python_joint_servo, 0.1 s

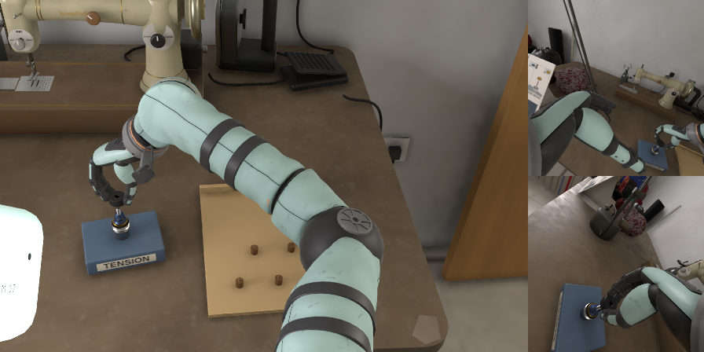R joints 90 47 -56 73 112 -74 4, 665 -90 876, -1 0 -100, 53 85 0, 19, tips 13 23 104, 20 55 105, 6 54 105. L joints 104 67 -45 140 104 -121 -165, 478 82 1089, 48 -67 -57, -77 -64 10, 81, tips 13 10 103, 18 -89 104, 3 -89 105. Torso joints 132. Base. Camera -40 -180 1511, 75 -14 -65, -15 -99 4
right.servo_j([1.563, 0.818, -0.975, 1.272, 1.951, -1.298, 0.068])
right.gripper.move(0.019)
right.move_thumb(0.013, 0.023, 0.104)
right.move_index(0.020, 0.055, 0.105)
right.move_middle(0.006, 0.054, 0.105)
left.servo_j([1.822, 1.164, -0.781, 2.443, 1.815, -2.116, -2.875])
left.gripper.move(0.081)
left.move_thumb(0.013, 0.010, 0.103)
left.move_index(0.018, -0.089, 0.104)
left.move_middle(0.003, -0.089, 0.105)
torso.move(0.132)
base.move(0.000, 0.000, 0.000)

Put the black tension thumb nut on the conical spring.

right.servo_j([1.556, 0.817, -0.976, 1.278, 1.937, -1.286, 0.071])
right.gripper.move(0.004)
right.move_thumb(0.012, 0.029, 0.103)
right.move_index(0.020, 0.052, 0.104)
right.move_middle(0.006, 0.051, 0.104)
left.servo_j([1.820, 1.165, -0.779, 2.443, 1.814, -2.115, -2.877])
